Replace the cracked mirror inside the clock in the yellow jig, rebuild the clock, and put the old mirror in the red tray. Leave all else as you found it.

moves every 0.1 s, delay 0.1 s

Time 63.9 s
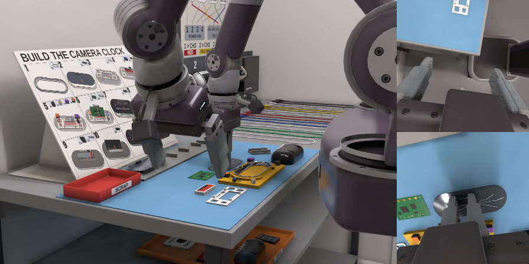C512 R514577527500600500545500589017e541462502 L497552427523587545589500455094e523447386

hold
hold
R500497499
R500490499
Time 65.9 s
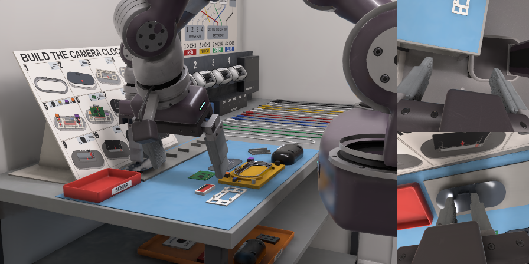C512 R470571515500600500546500589026e521474492 L497552427523587545589500455094e524447386

hold
R500501502500499500496
R500503503
R501505502
R501505501
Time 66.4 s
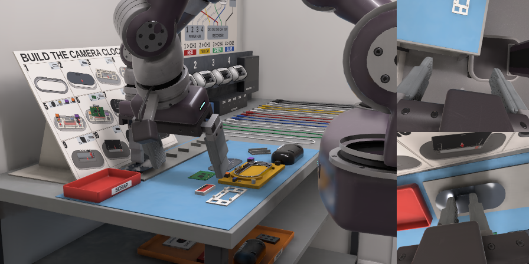C512 R470571516500600500545500589022e521475492 L497552427523587545589500455094e524447386

R501504500
R501502500500500500488
hold
R501498500
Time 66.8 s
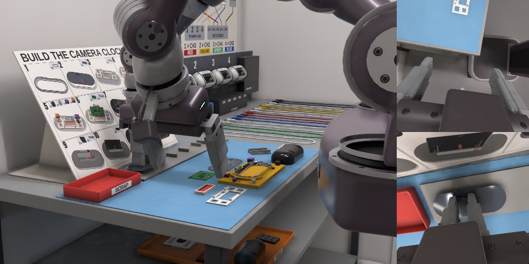C512 R470573516500600500545500589017e520476492 L497552427523587545589500455094e524447386

R501493499
R504487499
R514487498
R528491496
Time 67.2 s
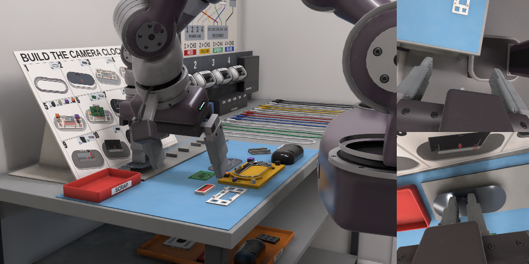C512 R470571516500600500545500589017e521474492 L497552427523587545589500455094e524447386

R544495494
R556497492
R563498491
R566499490
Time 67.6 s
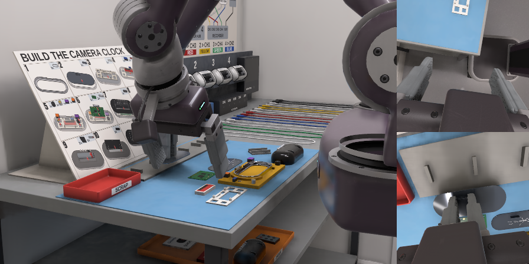C512 R487569514499600501545500589017e530463491 L497552427523586545589500454094e523447386

R567499490
R565499491500501499500
R556499492
R544500494
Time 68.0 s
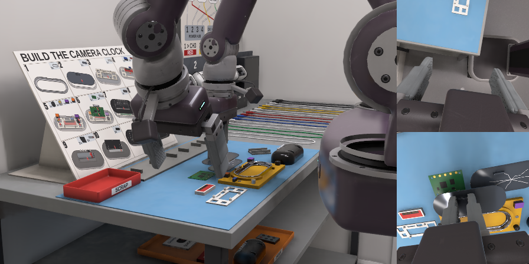C512 R514569509499600500545500589017e544452490 L497552427523586545589500454094e523447386

R527505496
R512509498
R504507499
hold
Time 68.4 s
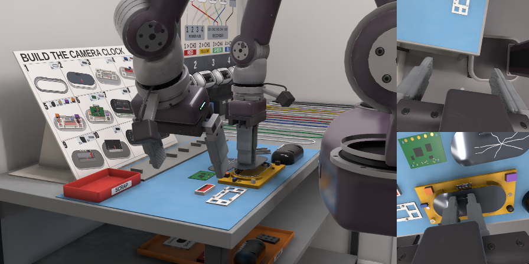C512 R526571507500600500545500589017e549451490 L498552427523587545589500455094e523447386

hold
hold
R502499498499500498500
R503499497498500496500
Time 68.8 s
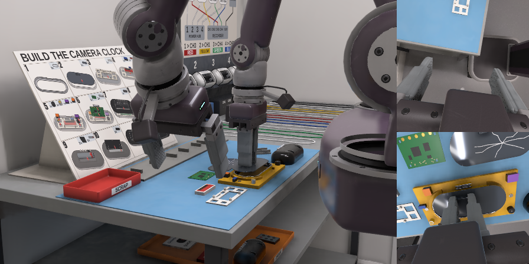C512 R527572507500600500545500589017e549451490 L497552427523587545589500455094e523447386

R504500496498499496500
R504500496499499496500
R503501496499500497500
R501501498499500498500
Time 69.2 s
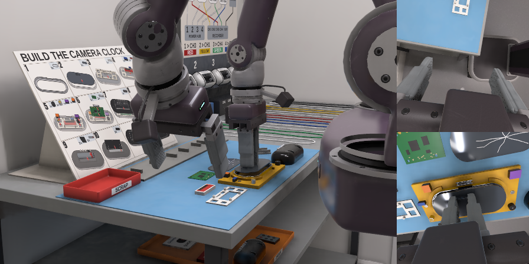C512 R528572506506600498545499589017e547452490 L497552427523587545589500455094e523447386

R501502499499500499500
R501502500
R500501500
R499500500
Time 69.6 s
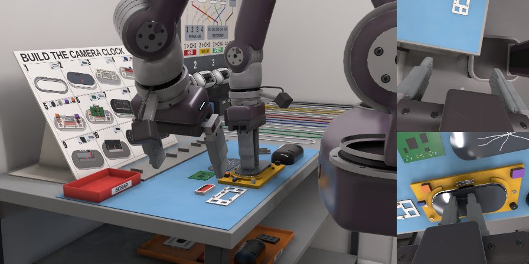C512 R528573506508600497545500589017e546453491 L497552427523587545589500455094e523447386

R500500500501500502500
R501500500502500504500
R501500499503500505500
R501500499503500505500
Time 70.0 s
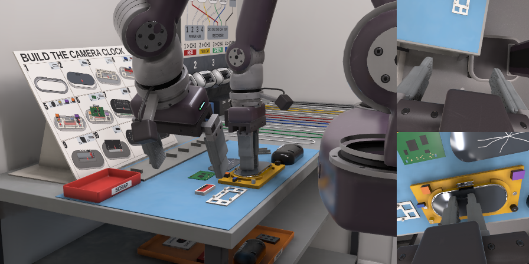C512 R528574506505600498545500589017e547453491 L497552427523587545589500455094e523447386

R501501499
R501501499
R501501500
hold
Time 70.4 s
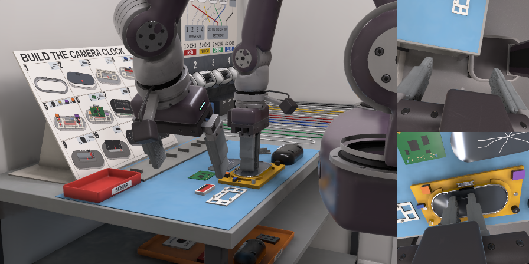C512 R528574506501600501545499589017e548452490 L497552427523587545589500455094e523447386

hold
R501499499
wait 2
R501500499
R501501500
hold
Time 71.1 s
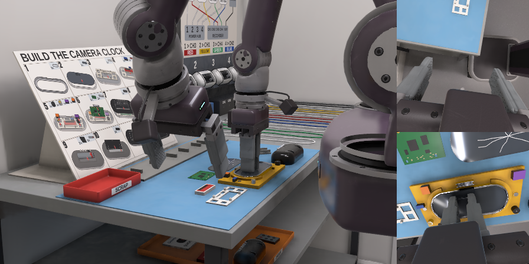C512 R528575506501600501545499589017e547453490 L497552427523587545589500455094e523447386

R500500500500500500515
R500500499500500500505
hold
hold
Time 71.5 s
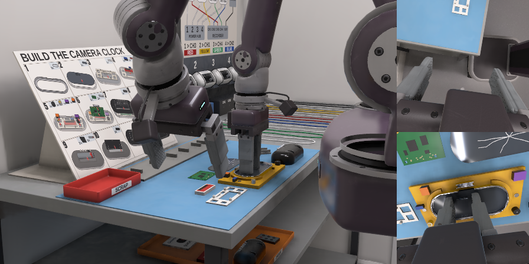C512 R528575506501600500545499589022e547453491 L497552427523587545589500455094e523447386

R501498500
R501493500
R500488498
R497489491
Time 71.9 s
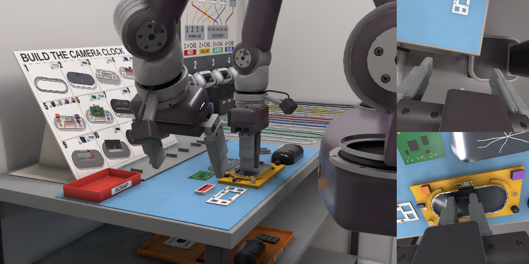C512 R528573506501600500545499589022e548452490 L497552427523587545589500455094e523447386

R493492482500500500540
R487496470
R482498459
R479499451499500501500
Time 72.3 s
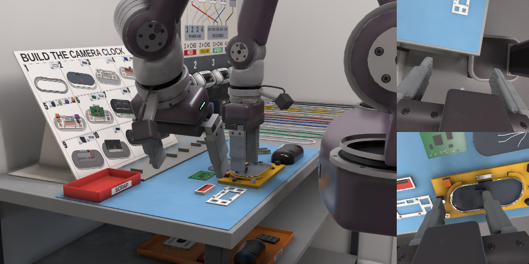C512 R523571497501600501545499589062e547450485 L497552427523587544589500455094e523447386

R478499450
R481500456
R485501466
R491503479
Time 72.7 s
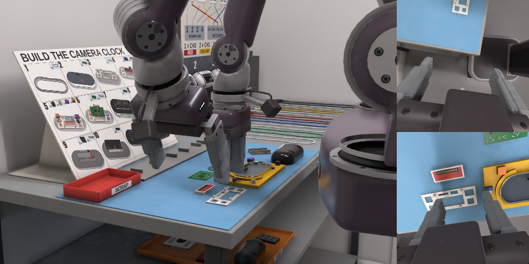C512 R514571478500600501545499589062e542450473 L497552427523587545589500455094e523447386

R496506489
R499505496
hold
hold
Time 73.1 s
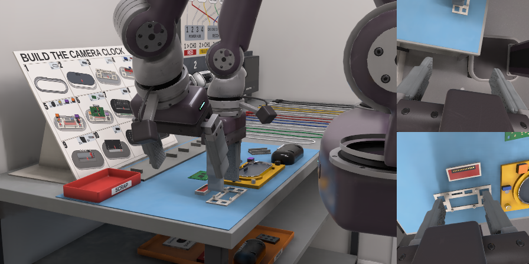C512 R512573474500600500545500589062e539452470 L497552427523587545589500455094e523447386

hold
R501503500500501500497
R501507500
R501509499500500500500
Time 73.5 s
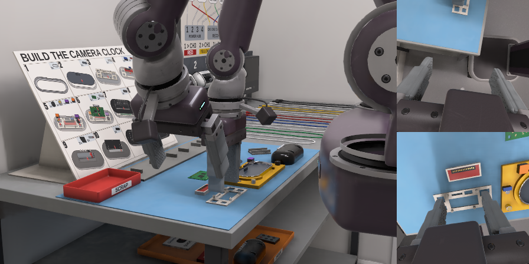C512 R512574474500600500546500589059e539452470 L497552427523587545589500455094e523447386

R501507499
R501504500
R501502500500500500488
hold
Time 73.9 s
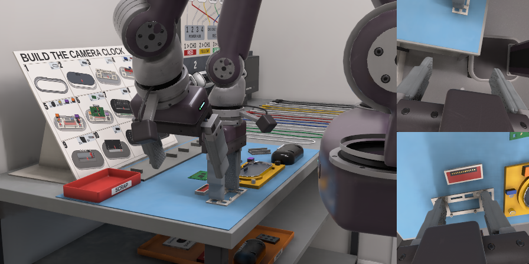C512 R512577474500600500545500589053e537455470 L497552427523587545589500455094e523447386

hold
hold
R501498500500500501493
R501493500
R501487501500500500504
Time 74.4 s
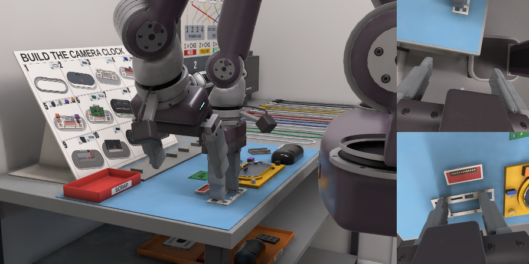C512 R513577474500600500545500589053e537455470 L497552427523587545589500455094e523447386

R503484505
R506486513
R511491527
R516497540
